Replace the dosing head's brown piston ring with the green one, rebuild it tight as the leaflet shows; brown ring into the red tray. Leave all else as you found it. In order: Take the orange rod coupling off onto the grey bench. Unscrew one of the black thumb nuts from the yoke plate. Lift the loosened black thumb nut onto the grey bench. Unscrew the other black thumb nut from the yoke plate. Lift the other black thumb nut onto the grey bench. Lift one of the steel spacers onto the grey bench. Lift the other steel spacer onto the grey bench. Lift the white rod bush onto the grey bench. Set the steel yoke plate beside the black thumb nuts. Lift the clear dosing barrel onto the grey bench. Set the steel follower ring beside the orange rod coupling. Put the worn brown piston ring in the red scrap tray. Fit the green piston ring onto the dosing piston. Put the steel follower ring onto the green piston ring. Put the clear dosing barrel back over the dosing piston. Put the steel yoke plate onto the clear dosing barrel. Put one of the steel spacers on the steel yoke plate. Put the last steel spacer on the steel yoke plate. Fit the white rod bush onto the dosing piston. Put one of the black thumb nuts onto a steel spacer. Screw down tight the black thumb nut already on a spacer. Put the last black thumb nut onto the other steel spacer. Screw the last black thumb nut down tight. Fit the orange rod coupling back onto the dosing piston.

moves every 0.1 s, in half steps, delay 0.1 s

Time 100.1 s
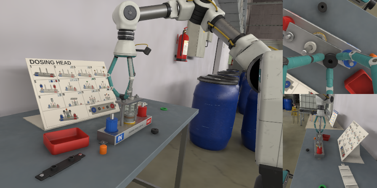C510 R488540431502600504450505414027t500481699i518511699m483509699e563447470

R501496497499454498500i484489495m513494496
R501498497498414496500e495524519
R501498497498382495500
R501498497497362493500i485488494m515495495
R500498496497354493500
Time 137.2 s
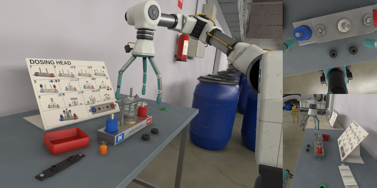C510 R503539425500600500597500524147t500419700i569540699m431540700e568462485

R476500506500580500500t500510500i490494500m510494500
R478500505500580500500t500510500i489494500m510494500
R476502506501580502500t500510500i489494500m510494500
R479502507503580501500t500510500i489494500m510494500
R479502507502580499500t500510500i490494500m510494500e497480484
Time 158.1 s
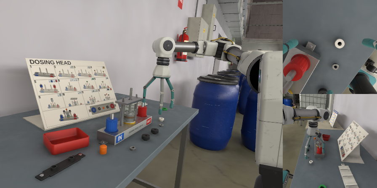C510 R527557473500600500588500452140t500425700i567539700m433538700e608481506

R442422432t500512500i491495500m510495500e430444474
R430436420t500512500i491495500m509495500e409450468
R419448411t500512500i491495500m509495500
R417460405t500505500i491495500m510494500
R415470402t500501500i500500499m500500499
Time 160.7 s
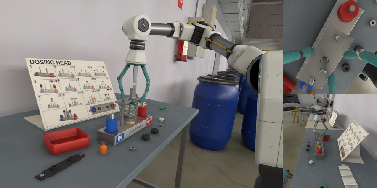C510 R497547441500600500588500452061t500456699i527520698m474520698e570469491

R501456497t500521497i493485498m506485498
R500428496i495484498m505484498
R500394496
R502366495i496484497m504483497
R521378484e527452486
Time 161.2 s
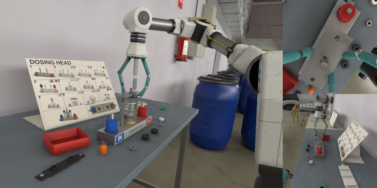C510 R497536441500600500588500452060t500455699i526519699m474519699e572464489

R557430466i497484497m503484497e539466500
R581506456t500523496i498484497m503484497e542492516
R581576456500502500500i499484498m502484497e533522529
R567622464e516542532
R556646469500502500500e503554531
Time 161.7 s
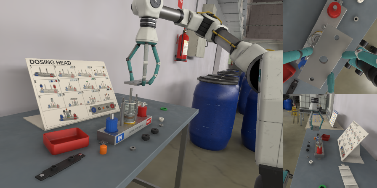C510 R508532435500600500587500452060t500455699i527518698m474518698e578462491

R554652470e494556527
R554652470e490554522
R547642473
R534624478
R521596484
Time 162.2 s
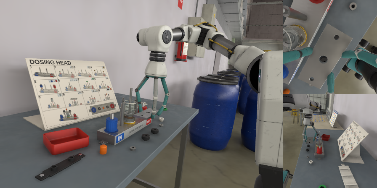C510 R518562430500600500587500451060t500454699i527517698m474517698e575472495

R511566491
R506540493
R503518497
hold
hold
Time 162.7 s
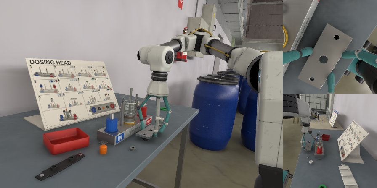C510 R520574429500600500587500451060t500454699i527517698m474517698e572476495

R501500497t500518498i496492499m501489499
R499500498500498500500t500506500i500496500m500496500
R501500497500500500500t500499500i501500500m499500500
Rt500499500i502500500m499500500
Rt500498500i502500500m498501500
R499496498t500498500i503500500m497501500
R499486498t500495500i508503500m492503500
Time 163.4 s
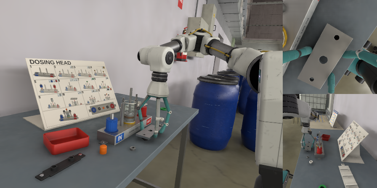C510 R520575429500600500587500451065t500452700i528519699m472519698e572477495

R499470498t500490500i519509501m482508501
R501446497t500492500i518509501m484507501
R501422497500502500500t500497500i510505501e525466498
R494392501500510500500t500502500i502500500m497501500e532450493
R481368506500522500500t500504500i499499500e532444488
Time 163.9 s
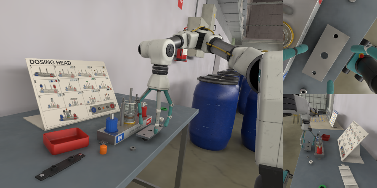C510 R520566429500600500587500451098t500443700i547528700m454527699e574474495

R458358519502548499500e525440482
R437360530500574500500
R417372541500596500500
R405388548500610500500
R401430552500616500500
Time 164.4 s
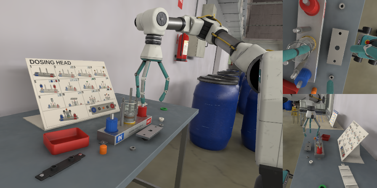C510 R509540434500600500559500419095t500446700i547527700m454527699e578462491

R402478550500612500500e461480467
R428546536502582499500
R459598520503548501500
R485618506
R497610499
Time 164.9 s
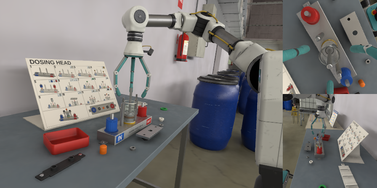C510 R494543442501600500503500400095t500446700i547527700m454527699e571459486

R501582497
R503556497
R503530497
hold
hold
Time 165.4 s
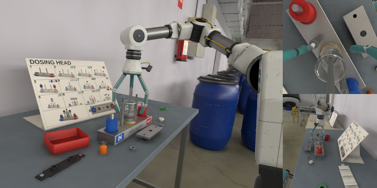C510 R494557443500600501502501400095t500446700i547527700m454527699e568465488

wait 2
Rt500505500i496497500m504497500
hold
Rt500505500i496497500m504497500
Rt500505500i496498500m504497500
Rt500505500i496498500m504498500
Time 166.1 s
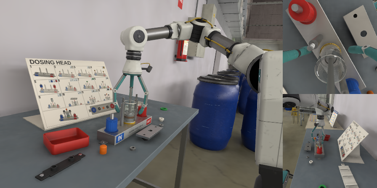C510 R494557443500600501502501400085t500451700i543524700m458524699e568466488

Rt500505500i496498500m504498500
Rt500505500i496498500m504498500
Rt500505500i496498500m504498500
Rt500505500i495497500m504498500
Rt500505500i495497500m504498500
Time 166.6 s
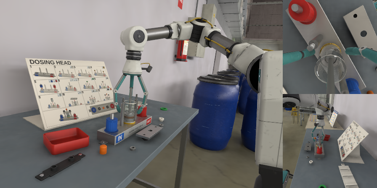C510 R494557443500600501502501400071t500459700i537521700m464521699e568466488

Rt500505500i495497500m504497500
Rt500505500i495497500m504497500
Rt500506500i495497500m504497500
Rt500506500i495497500m505498500
Rt500506500i495497500m505498500
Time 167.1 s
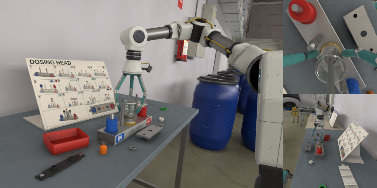C510 R494557442500600501502501400053t500469700i529517700m470517700e568466488

Rt500501500i499500500m505498500
Rt500502499i498499499m501499499
Rt500507498i491494497m507495498
Rt500513496i484490495m514492496
Rt500516496i480488494m518490495
Ri481489495m518490495
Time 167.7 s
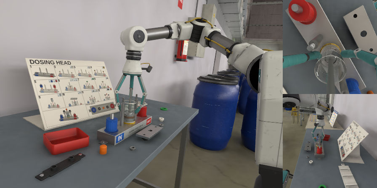C510 R494557443500600501502501400047t500472699i527516699m473515699e568466488

Rt500514497
hold
Rt500513497
R500490496
R500478496
R501452497
R501422497e516472493
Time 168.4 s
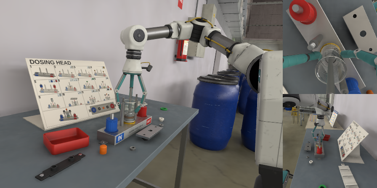C510 R494555442500600501502501400047t500472699i527516699m473515699e569465488

R499386498e523458488
R500354496e524448481
R499336498499498498500e522446475
R497330499499492498500e516448471
R480360509500466500500m519490495e498468475
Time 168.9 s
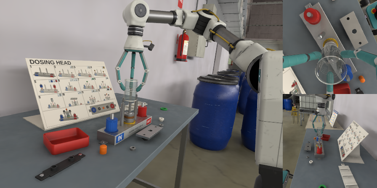C510 R494528443500600500503500400047t500472699i527516699m473515699e573455484

R453416523500426500500e470500482
R427486537500388500500
R411548546502364499500
R413596545502368499500
R429630538501388502500
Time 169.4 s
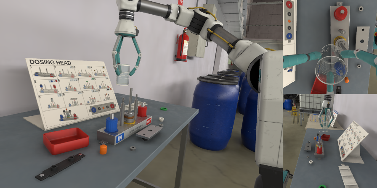C510 R482522449500600500559499419047t500472699i527516699m474516699e566457481

R452654525501422502500
R475668513501456502500e473580523
R491664504
R499648498
R501616497
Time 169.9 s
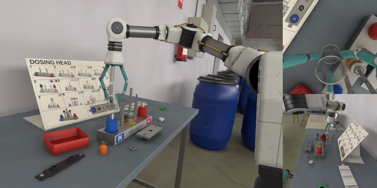C510 R474556453501600500588499452047t500472699i527516699m474516699e557476486

R501582497
R501550497
hold
hold
hold
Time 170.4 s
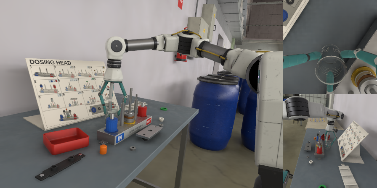C510 R474568453500600500588500452047t500472699i527516699m474516699e556481487

hold
R500498496500498500500t500506499i490494498m510495498
Rt500501500i500500501m500500501
Rt500499500i501500500m499500500
R501496497t500499500i501501500m499501500
R501482497t500498499i501501499m498501499
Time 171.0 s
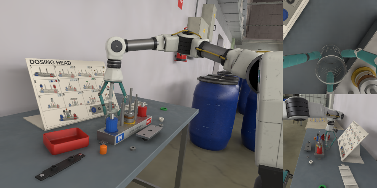C510 R474568453500600500588500452051t500471699i529517700m472516700e556481487

R501462497t500498500i502501500m498501500
R501424497t500493500i504502500m496502500
R503392497500502500500
R507360495500508500500i501501500
R515346489500520500500e521430482
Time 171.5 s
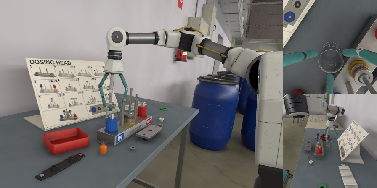C510 R474556453500600500588500452061t500464699i533519700m468519699e557478486

R538354477502554499500
R563378464502592499500
R582410453500622500500
R589440450500632500500e565438504
R581492456499620498500e553460507
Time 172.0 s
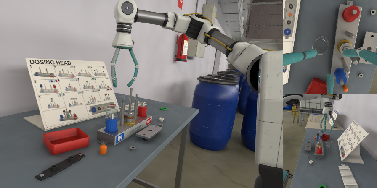C510 R484531448499600500554501416061t500463699i532519700m468519699e565463484

R565546463499598498500
R542604475499564498500t500499501
R520638487
R508640492
R502624495
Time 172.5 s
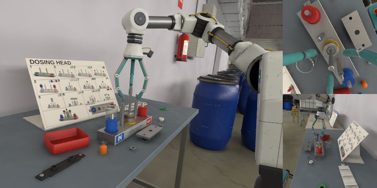C510 R494545443500600501503501400062t500462700i532519700m468519699e571460486

R501592497
R503564497e488526507
R501534497
hold
hold
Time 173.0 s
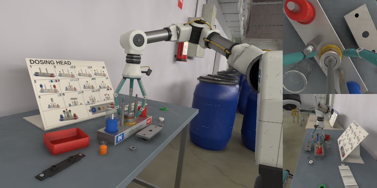C510 R494561442500600500502500400062t500462700i532519700m468519699e567467488

hold
hold
Rt500503500i498498500m502498500
Rt500506500i496497500m504497500
Ri496497500
Rt500506500i495497500m504498500
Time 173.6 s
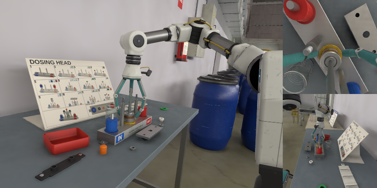C510 R494562442500600500502500400053t500467700i529517700m471516700e567467488

Rt500506500i495497500m504498500
Rt500506500i495497500m504498500
Rt500506500i495497500m504498500
Rt500506500i499500500m504498500
Rt500501499m504497500
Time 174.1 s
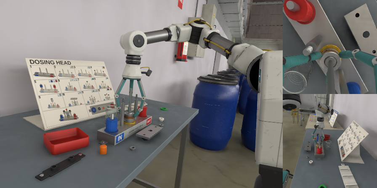C510 R494561443500600500502500400041t500475700i524514700m476514700e567467489

Rt500503499i497498499m502499500
Rt500507498i490494497m506496498
Rt500510498i487492496m509495497
R501494497m510495497
R501478497
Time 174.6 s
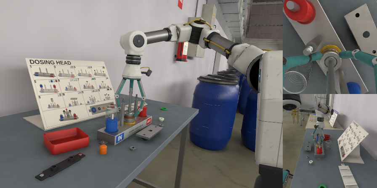C510 R494562443500600500502500400039t500476700i524514700m478513699e567467488

R500454496
R500416496m509494497
R501378497
R501348497t500510497i487492496m510493496
R501334493t500511497i485491496m512493496e524442476
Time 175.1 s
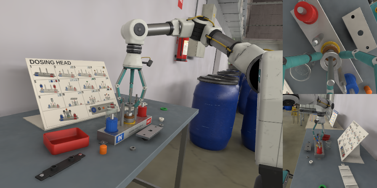C510 R494545443500600500502500400039t500476700i524514699m478513699e571461487

R499342468t500512497i484490496m513492496e510440463
R498364435i484490495e492442451
R494418391e465454441
R490478362e446470436
R489540352e432490440
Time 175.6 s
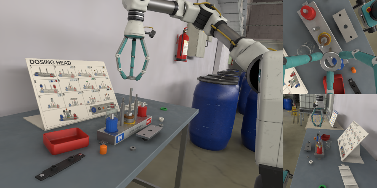C510 R493522429500600500502500400038t500477699i523514700m478513699e568450477

R489584356e426508445
R490614369e422524451
R493628381e420534452
R494634387e419540450
R495636389e415546441
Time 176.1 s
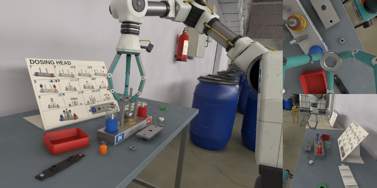C510 R491541406500600501502501400038t500477699i523514700m478513699e555452467

R495638389498500501500e416552439
R494636391e417556431
R495626410e430554441
R497610434
R500584461
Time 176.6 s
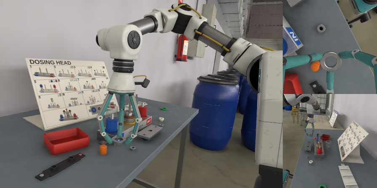C510 R490568385500600501502501400038t500477699i523514700m478513699e539461454

R501560482
R501534493
hold
hold
hold
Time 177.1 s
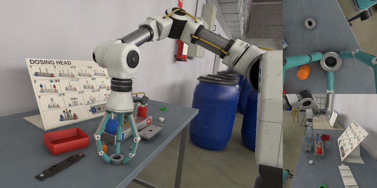C510 R490578382500600500502500400038t500477699i523514699m478513699e534467450

R501500497500498500500t500509498i489493497m511494497
Rt500503499i496498499m504498499
Rt500499500i501500500m499500500
R501498497t500499500i501501500m499501500
R501484497500502500500t500498500i502501500m499501500
R501466502t500498500i502501500m498501500
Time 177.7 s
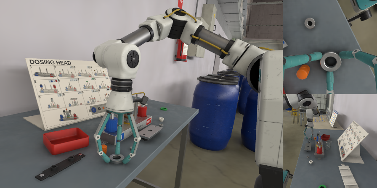C510 R490578382500600500503500400041t500475700i524514699m476514699e533467450

R501436517t500493500i505502500m495503500
R504410538t500493500i504502500
R506390567i502501500m497501500
R508378588
R510374603
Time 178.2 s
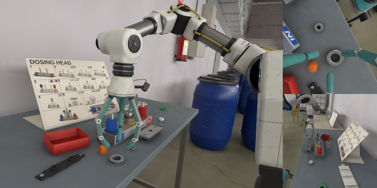C510 R490563389500600500502500400054t500467700i529517699m471517699e542460458

R511372609
R511372609
R510374612
R510384618
R511400629502500499500
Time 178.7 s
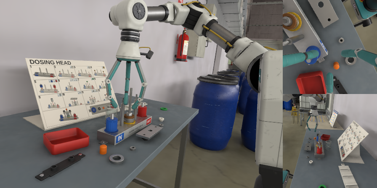C510 R492538411500600499502499400054t500467700i529517699m471516699e559453472

R511430644e577500560
R512468647e568514560
R511530624
R507588586
R504634544
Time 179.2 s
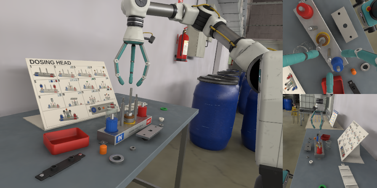C510 R494529436500600499502499400054t500467700i529517699m471516699e571454482

R501652517
R501642502
R503620497e478546514
R503588497
R502558495
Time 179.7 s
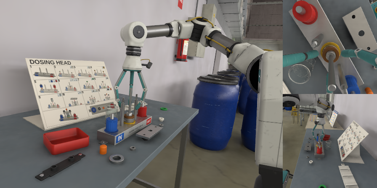C510 R494558443500600500502500400054t500467700i529517699m471516699e568466488

R500532496
hold
R501504497
hold
hold
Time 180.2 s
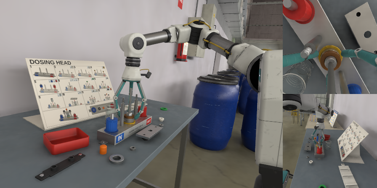C510 R494564442500600500502500400054t500467700i529517699m471516699e567468489

hold
Rt500505500i496498500m504498500
hold
Rt500505500i496498500m504498500
Rt500505500i496498500m504498500
Rt500505500i496498500m504498500
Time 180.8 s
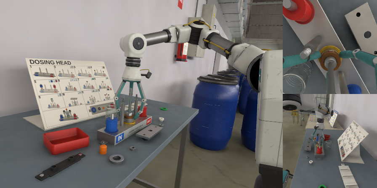C510 R494564442500600500502500400043t500473700i525514700m476514699e567468489

Rt500505500i499500500m504498500
Rt500502499i497498499m502499499
Rt500506498i491495498m507495498
Rt500509497i486492496m512493496
Rt500508498i489493497m510494497
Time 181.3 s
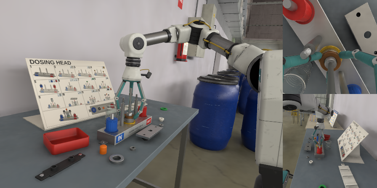C510 R494564442500600500502500400039t500475699i523514700m477513699e567468489

R501488497
R501470497
R501436497i489494497
R501398497
R499364498
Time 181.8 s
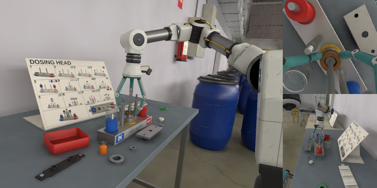C510 R494556443500600500502500400039t500476699i523514699m478513699e569465488

R501340497e528442479
R497330493500498500500
R492328486500496500500
R469368465500486500500
R437440436502472499500
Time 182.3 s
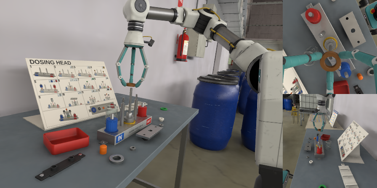C510 R493524441499600500504500400039t500476699i523514699m478513699e572454482

R409512413501460497500
R392564399502454499500t500509498i488493496m511493497
R391584395500454500500t500507499i490494497m509495498e378550427
R392592394501454502500t500508498i488493496m510494497e385556422
R395592395499454503500t500509497i487493496m512493496e390560415
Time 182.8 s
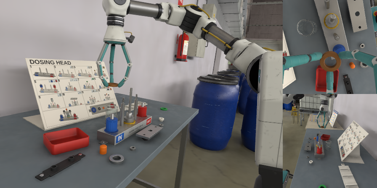C510 R473533423501600500533500406039t500475699i523513699m477513699e550459468

R393594396499454503500t500510497i486492496m514492496
R394594398499454503500
R395592400501454502500
R411586412501460502500
R437578436501472502500
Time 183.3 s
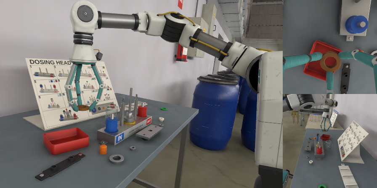C510 R454550405501600500559499419038t500476699i523514699m478513699e533471452

R463560461500484504500
R484536483500492504500
hold
hold
hold
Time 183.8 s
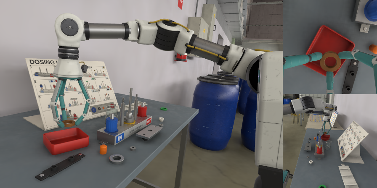C510 R447560399500600500567500426038t500476699i523514699m478513699e525480442

hold
R501516497500502500500
R500534496
R501554493500504500500
R500564496
R500564496
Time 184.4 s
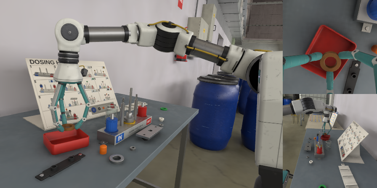C510 R447565398500600500566500425038t500476699i523514699m478513699e525482442

R501558497
R501546497
R501534497
hold
hold
